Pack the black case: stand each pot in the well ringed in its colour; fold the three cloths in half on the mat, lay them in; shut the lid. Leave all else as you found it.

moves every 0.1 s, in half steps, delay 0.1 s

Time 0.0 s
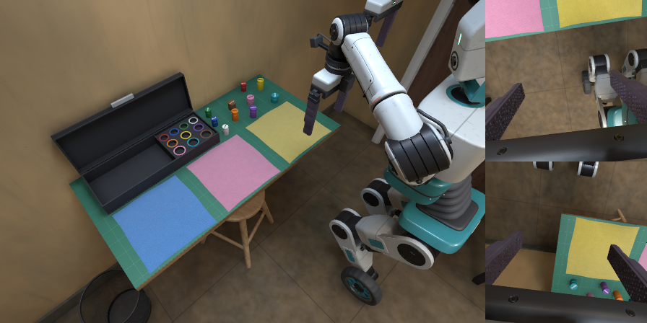C552 R600631457500600500426500433128e672587460 L558647397500600500574500567128e577598327

hold
B500500502
B500500507
B500500514
B500500521
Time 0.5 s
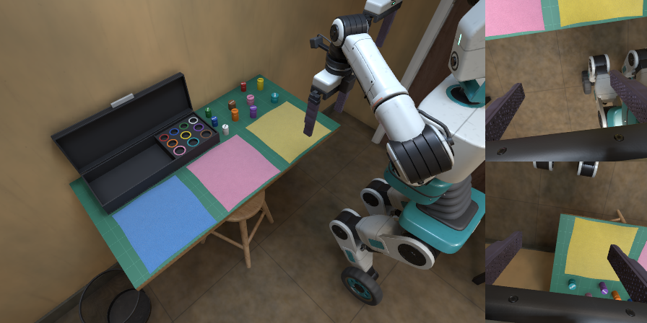C552 R599631456500600500426500432128e671587460 L558647396500600500574500568128e578598326

B500500527
L499500498 B500500534
R499500498 B500500540
B500500546
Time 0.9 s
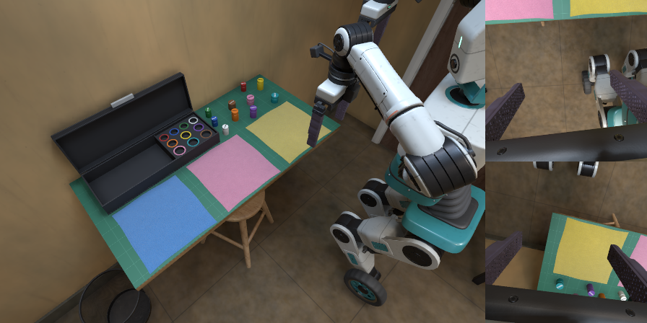C552 R595631451500600500432500427128e666587460 L559647387500600500568500573128e584598319

B500500552
B500500558
B500500562
B500500566
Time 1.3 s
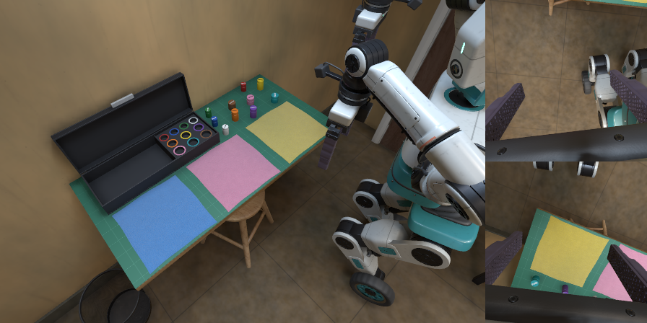C552 R587631438500600500444500417128e656587458 L561647370500600500556500583128e596598306

L502500499 B500500571
B500500575
R499500498 B500500577
B500500579
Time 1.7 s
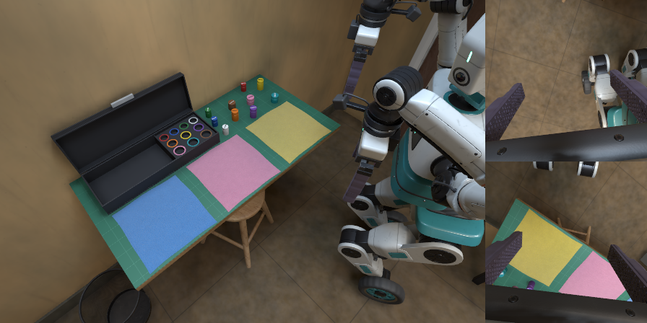C552 R578631417500600500466500406128e642587454 L570647345500600500534500594128e617598293

B500500582
L499500498 B500500583
B500500584
B500500584
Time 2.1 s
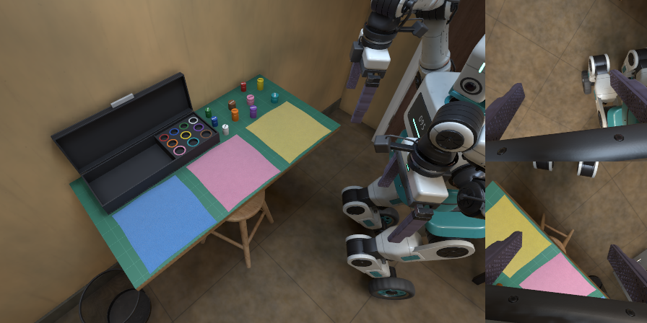C552 R575631394500600500490500400128e628587446 L585647322500600500510500600128e643598283

B500500584
B500500583
B500500581
B500500579
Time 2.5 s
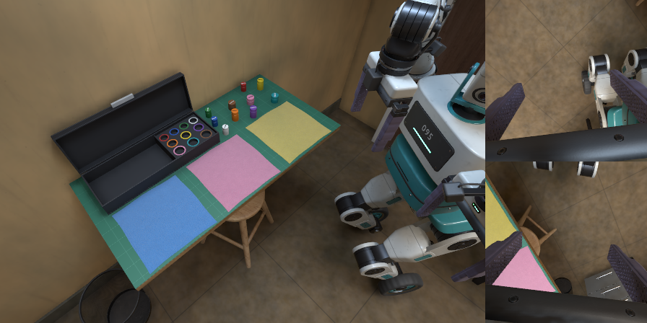C552 R578631373500600500513500401128e616587434 L603647305500600500487500599128e672598280

B500500577
B500500574
B500500570
B500500565
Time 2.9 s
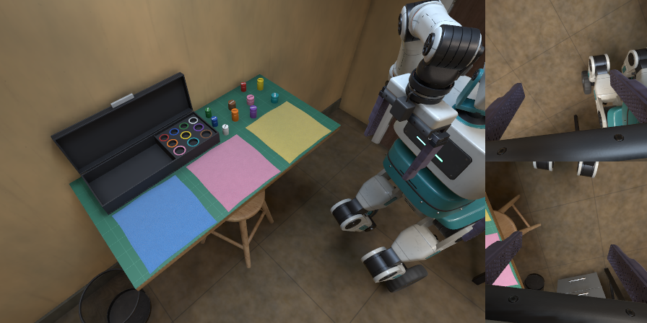C552 R585631353500600500535500407128e608587420 L626647292500600500465500593128e698598284

B500500561
B500500556
B500500551
R498500501 L498500501 B500500545
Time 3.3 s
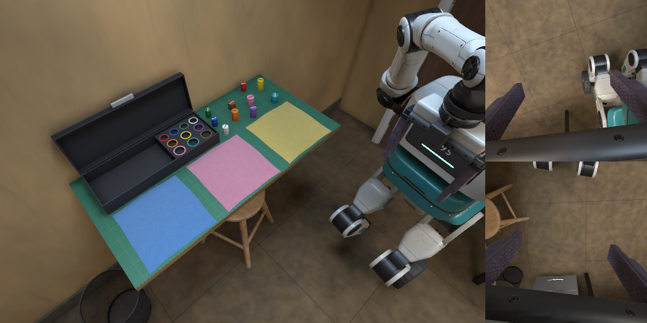C552 R595631336500600500554500416128e605587409 L648647286500600500446500584128e718598292

B500500539
B500500533
B500500526
B500500519
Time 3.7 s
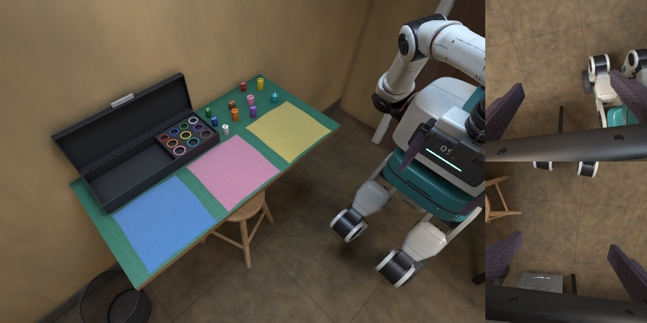C552 R602631328500600500563500423128e603587401 L660647284500600500437500577128e730598299

L498500501 B500500512
R499500503 B500500506
B504500502
B511500500
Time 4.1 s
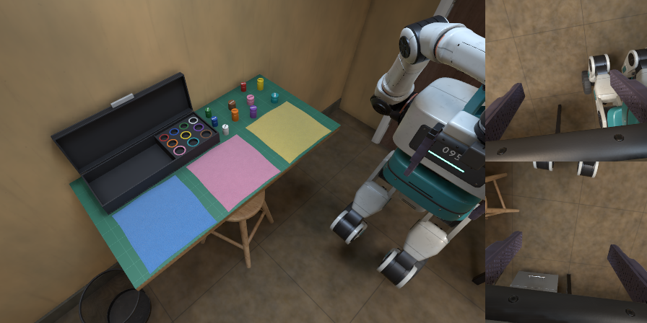C552 R604631327500600500566500425128e603587398 L663647284500600500434500575128e734598301

B521500499
B531500500
B539500500
B547500500
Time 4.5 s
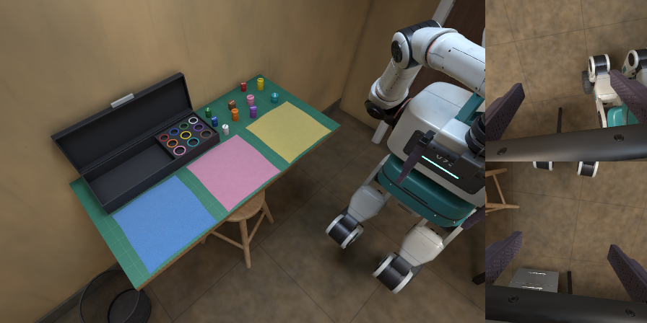C552 R596631320500600499566500425128e596587393 L655647277500600500434500575128e728598296

B553500500
B559500500
B563500500
B566500500
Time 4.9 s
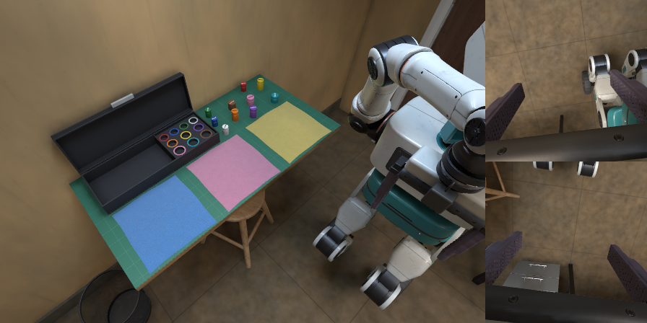C552 R581631307500600499566500424128e579587378 L640647264500600500434500576128e711598281

B568500500
B569500500
B568500500
B566500500
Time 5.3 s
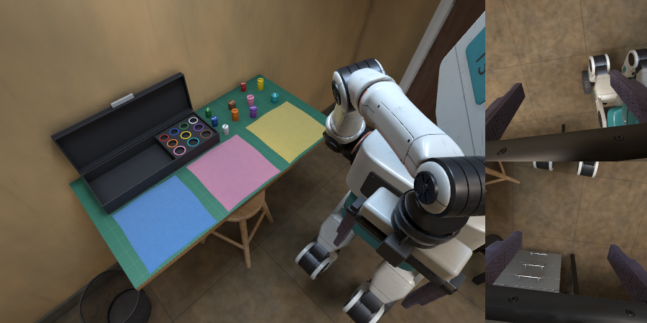C552 R555631285500600500566500424128e557587359 L614647242500600500434500576128e688598262

B562500500
B557500500
B551500500
B545500500
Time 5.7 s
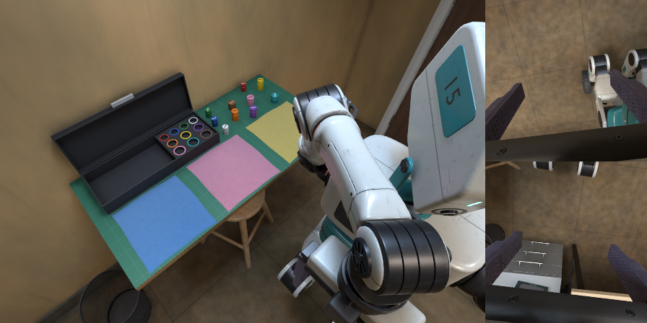C552 R537632269500600500566500424128e536587341 L596647226500600500434500576128e667598244

B537500500
B528500500
B519500500
B510500500
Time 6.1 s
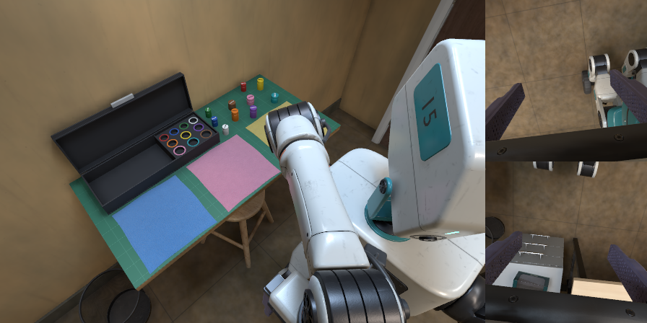C552 R524632257500600500566500424128e524587330 L583647214500600500434500576128e655598233

B503500498
B501500493
B502500485
B504500477
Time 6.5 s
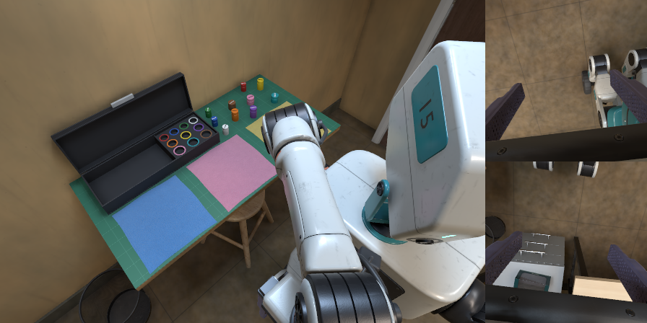C552 R522631257500600500564500424128e522587329 L581647214500600500436500576128e652598230

L498500501 B506500469
L498500501 B508500462
R498500501 B509500455
B510500449
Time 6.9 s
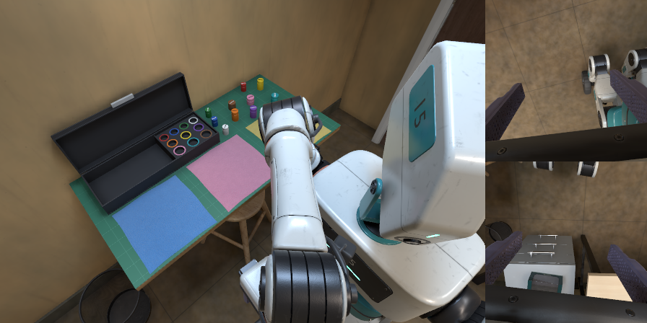C552 R514631262500600500556500417128e521587333 L567647213500600500444500583128e642598224

B511499443
B511499438
L498500501 B512499433
B513499429
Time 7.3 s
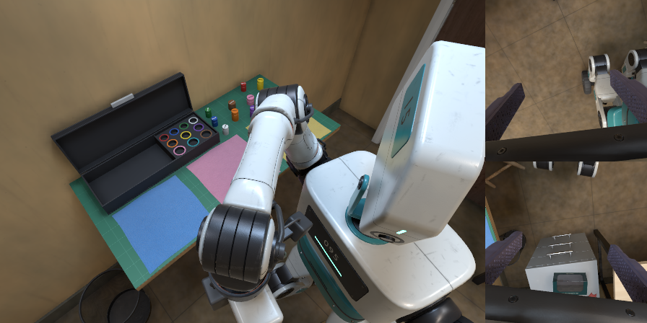C552 R500631274500600500541500409128e519587342 L544647216500600500459500591128e620598213

L498500501 B514499425
R499500503 B515499422
B515499419
B515499418
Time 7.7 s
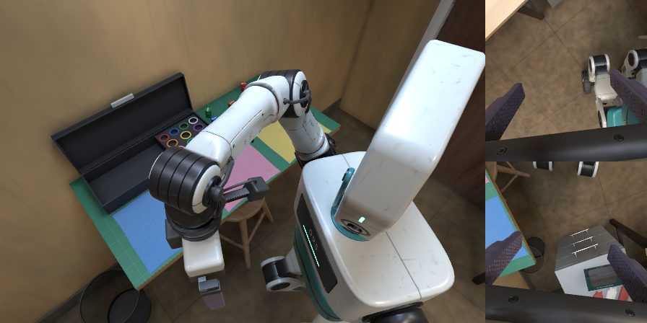C552 R486631292500600500519500402128e520587353 L515647225500600500481500598128e589598206

B515499417
B515499417
B515499417
B515499419
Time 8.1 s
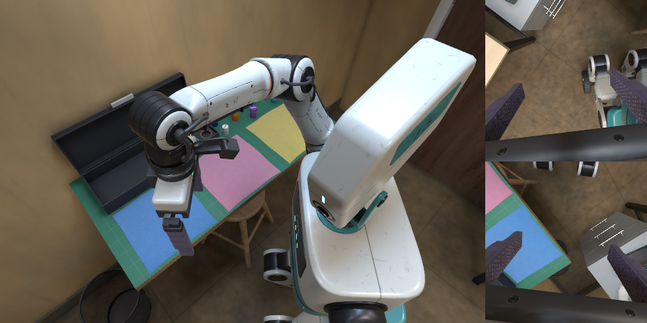C552 R475631315500600500494500400128e524587366 L487647243500600500506500600128e554598205

B515499421
B515499424
B514499427
B513499431
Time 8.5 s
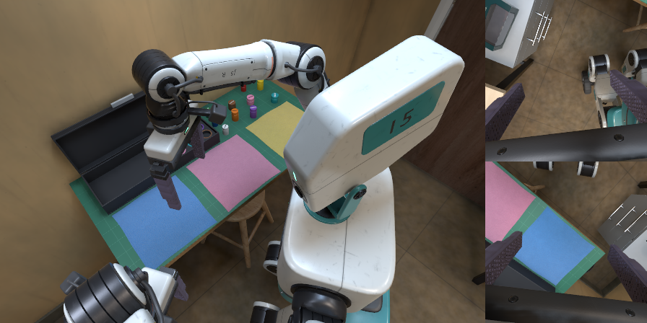C552 R471631338500600500470499405128e531587376 L465647266500600500530500595128e521598213

B511499435
B510499441
B510500447
R499500498 B509500453
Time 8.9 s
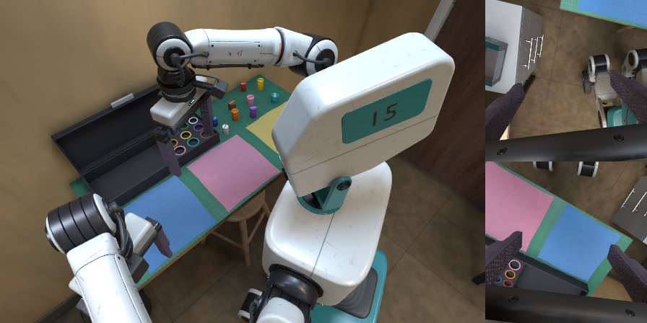C552 R472631355500600500454499411128e538587383 L454647285500600500546500589128e496598226

L499500498 B508500459
B506500467
B505500474
L501500497 B503500481
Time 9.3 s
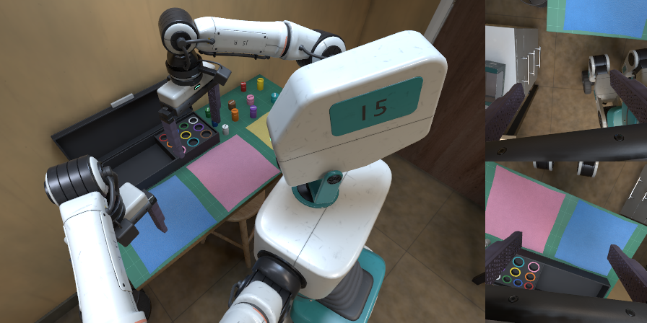C552 R474631368500600500443500418128e543587387 L447647301500600500557500582128e482598236

B502500489
R499500498
hold
hold
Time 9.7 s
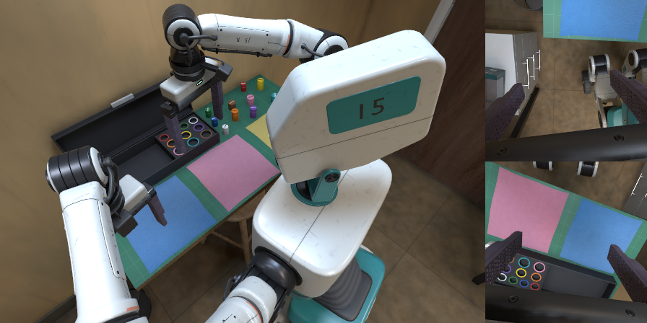C552 R475631371500600500440500420128e545587388 L446647304500600500560500580128e478598239

hold
R500504506503514501497
R500510513503530501493e507500514
R501512516503536503500e507500527
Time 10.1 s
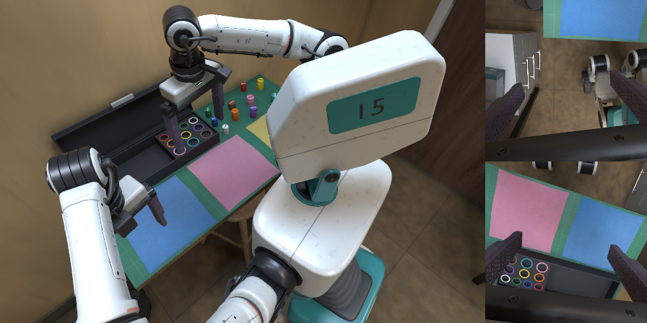C552 R475632372499600501435500424128e545587388 L446647304500600500560500580128e478598239

R500514519501536504495e511500526
R502514518501534504500e514498516
R503516520504534505497e514498516
R502518525504534505500e512498521
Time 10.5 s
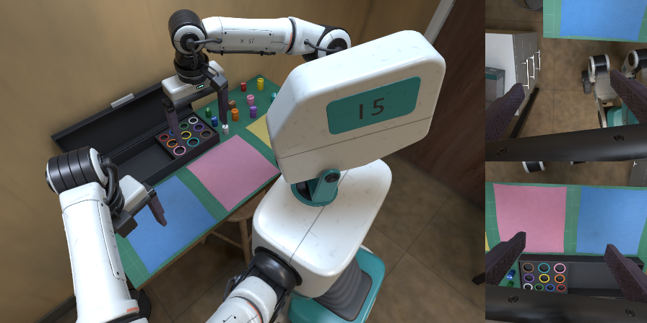C552 R475635376497600503417499444114e547587392 L446647304500600500560500580128e478598239

R502518525501534504496e509500526
R502520525501534504500e510502528
R501520527502534506497e512504528
R501522529502536506500e514502523
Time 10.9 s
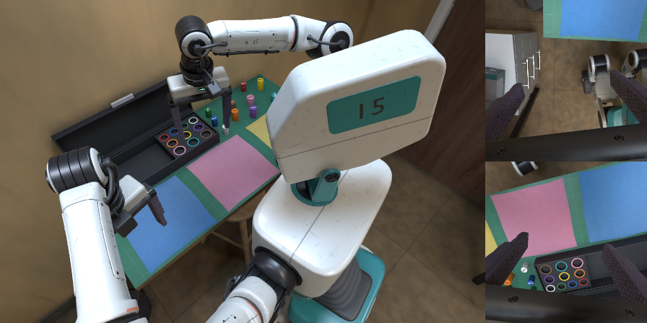C552 R475639380495600506406497465111e549587398 L446647304500600500560500580128e478598239

R503524528502536506496e514502523
R502524531500534506500e512504528
R503524533500534506497e511508532
R503526535500534506500e509510533
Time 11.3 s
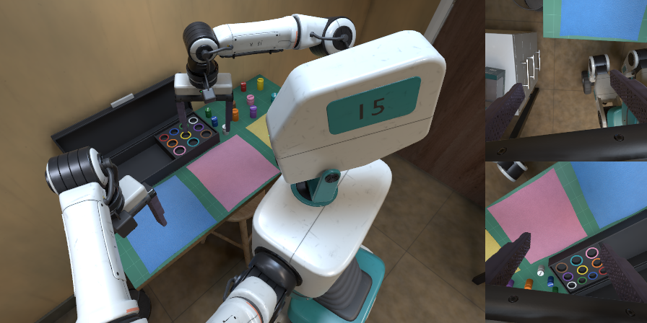C552 R476645388492599508400492494100e552587403 L446647304500600500560500580128e478598239

R503526533500534506496e510510530
R503526533500534506500e511506526
R503526535500534506497e512506523
R504528537500534506500e513504521
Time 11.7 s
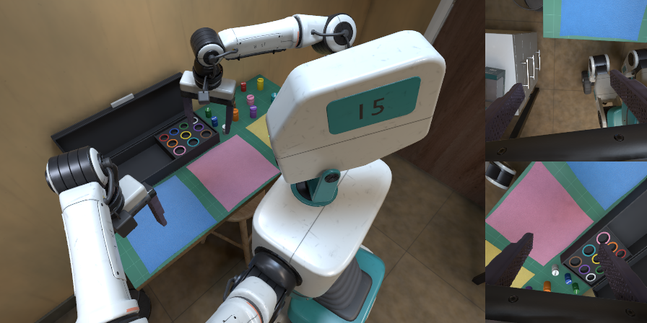C552 R477650395490599511403488520093e555589410 L446647304500600500560500580128e478598239

R504528537500534506497e512508523
R504528537501534508500e510512530
R502528537501534508496e511516532
R504530537499534509500
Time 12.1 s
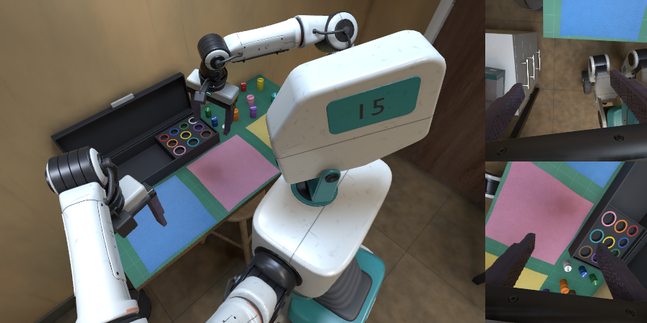C552 R477656402488598513411483542091e557591416 L446647304500600500560500580128e478598239

R504530537499534509497
R505528539498534507500e511510520
R504528537498534507496e509516526
R503530539499534509500e511514526
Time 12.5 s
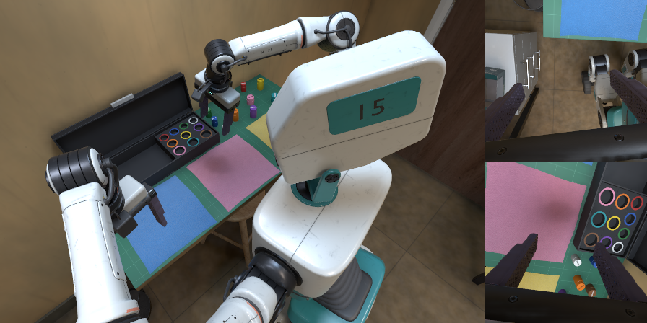C552 R478663411485598516428479566079e560593420 L446647304500600500560500580128e478598239

R503530539499534509497e510514524
R502530537499532509500e512512521
R504530537499532509496e512516523
R504528537497534510500e512520528
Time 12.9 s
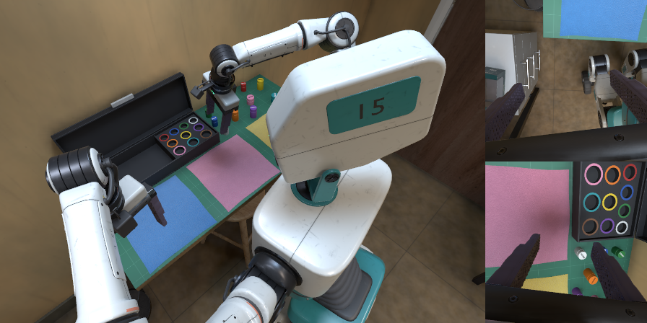C552 R479670420483597518449475582072e562596426 L446647304500600500560500580128e478598239

R504528537497534510497e510524530
R503528535498534511500e510520524
R503528535498534511496e511518520
R503526535497532510500e510516518
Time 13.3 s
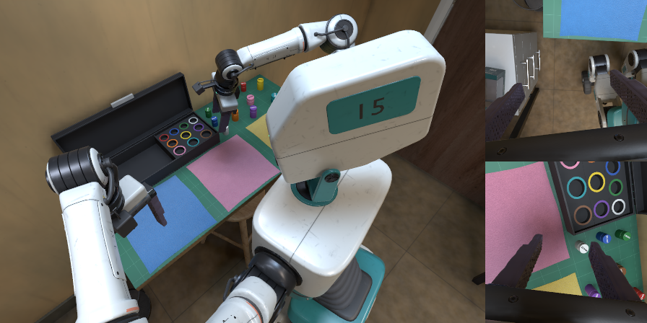C552 R479676428480596521474474593065e564601432 L446647304500600500560500580128e478598239

R503526533497532510497e509520520
R503526533498534511500e508524525
R503524533496534512497e511528526
R502524531496532512500e512522521
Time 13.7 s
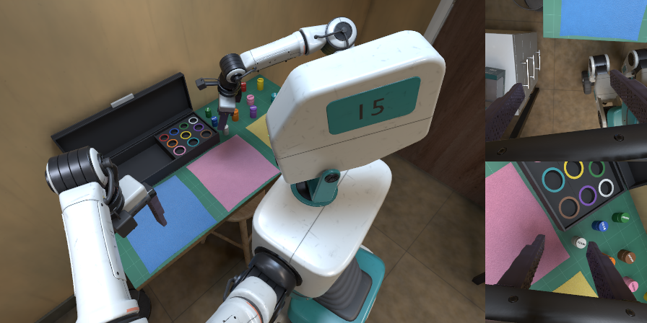C552 R480682435479595523500476597059e566606436 L446647304500600500560500580128e478598239

R502524531496532512496e510520518
R503522528496532512500e510518516
R503522527496532512497e508522516
R503520527496532512500e507520514
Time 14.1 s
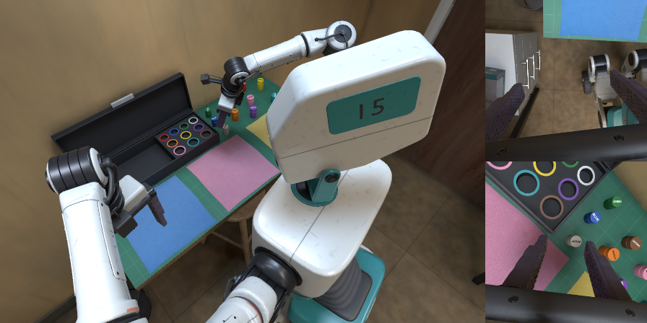C552 R481687441476594525526481595052e569610441 L446647304500600500560500580128e478598239

R503518527496532512496e509520514
R502518525496532512500e508516512
R501516521494532513497e508512510
R502514518494532513500e508518512
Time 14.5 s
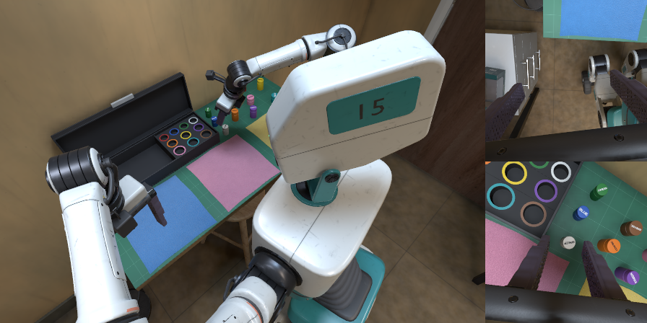C552 R481691447474592528550488586045e571615444 L446647304500600500560500580128e478598239

R502514518494532515496e510526516
R501512516494532515500e508520512
R501510515496530512500
R501506508498518507500
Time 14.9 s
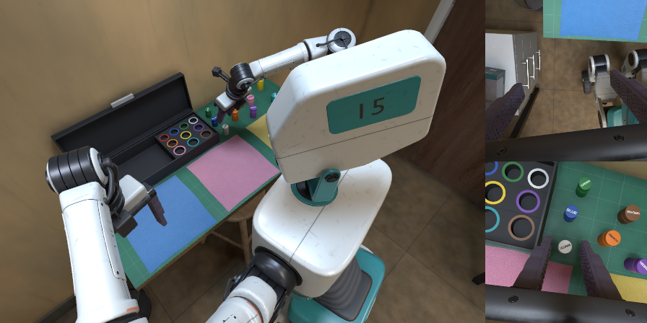C552 R481694451472591530570498572042e573619446 L446647304500600500560500580128e478598239

R499502503499506503500
R500500500
hold
R500502500
R500514500
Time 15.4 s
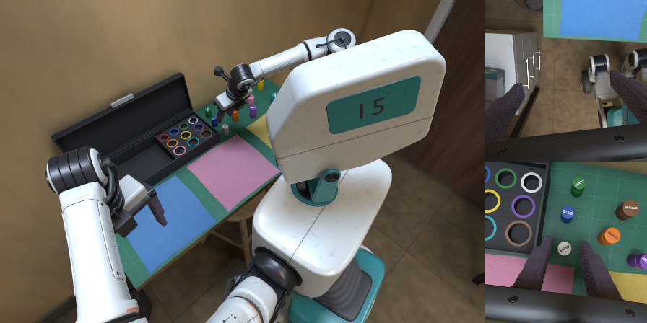C552 R481694451471591531574500568042e573619447 L446647304500600500560500580128e478598239

R500530500
R500546500
R500552500e493536515
R500550500e493538515
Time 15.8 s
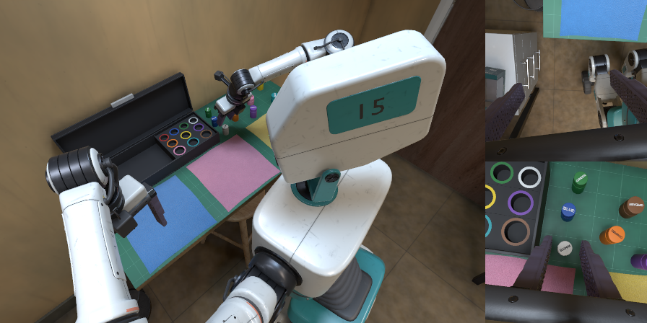C552 R481699451471591531574500568042e572621448 L446647304500600500560500580128e478598239

R501542502
R500528500
R500520500
hold
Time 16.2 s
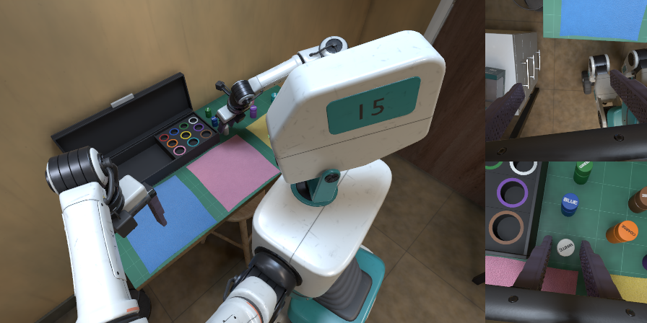C552 R481709451471591531574500568042e570627450 L446647304500600500560500580128e478598239

hold
hold
R500500500500500500477
hold
hold
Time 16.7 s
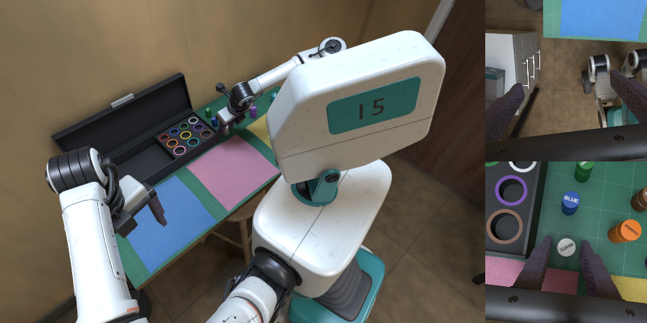C552 R481710451471591531573500568042e570628450 L446647304500600500560500580128e478598239

hold
hold
hold
R500500500500500500493
R500500500500500500504
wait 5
R500486500
R500472500
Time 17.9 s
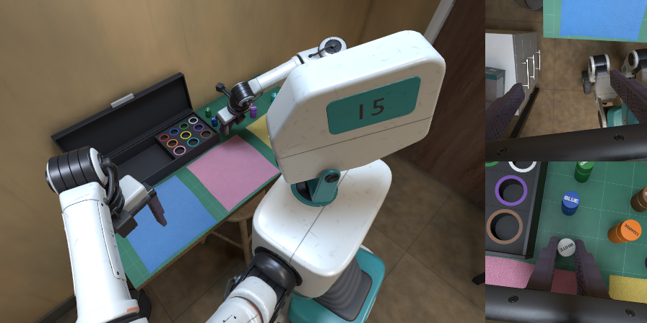C552 R481710451471591531573500568024e570628450 L446647304500600500560500580128e478598239

R500456500
R499446498
R498430501
R492422503e504468486
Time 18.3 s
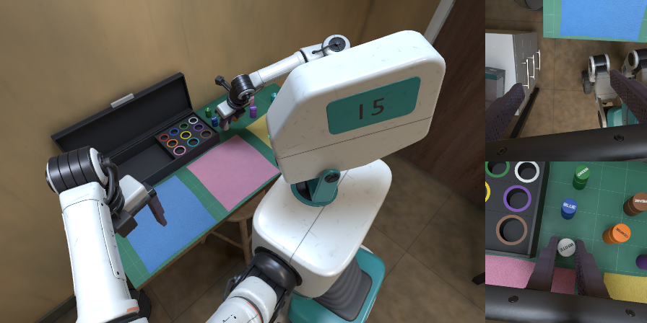C552 R481702451471591531573500568024e572625449 L446647304500600500560500580128e478598239

R470434506
R445454512
R427478516
R418494520
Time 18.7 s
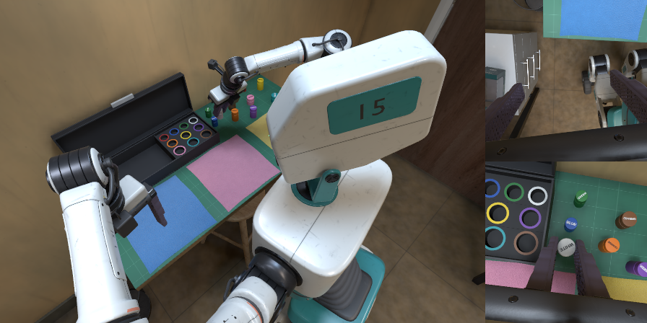C552 R477689452471591531573500568024e568620446 L446647304500600500560500580128e478598239

R414500521
R416502520
R427514516
R443528513
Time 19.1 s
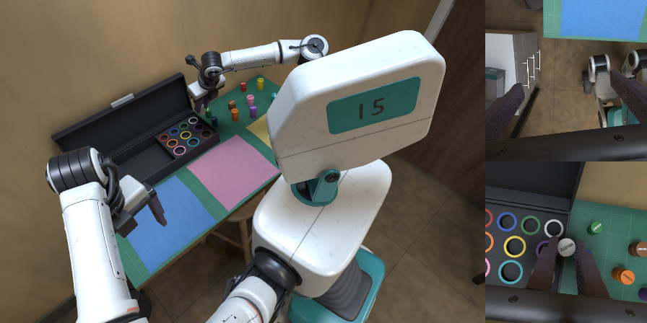C552 R457687457472591530574500568024e551622442 L446647304500600500560500580128e478598239

R465538510
R485538505
R497530503
R500522500
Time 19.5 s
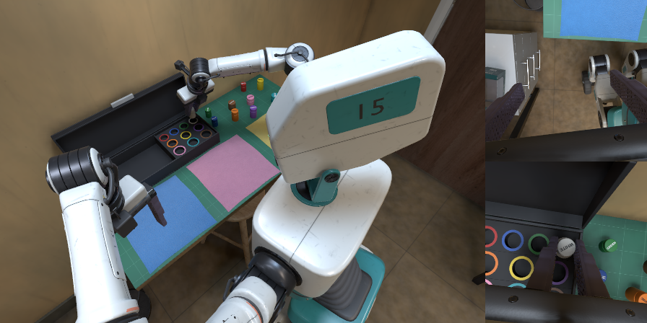C552 R449694459472591531573500568024e543627440 L446647304500600500560500580128e478598239

hold
hold
hold
R501504502
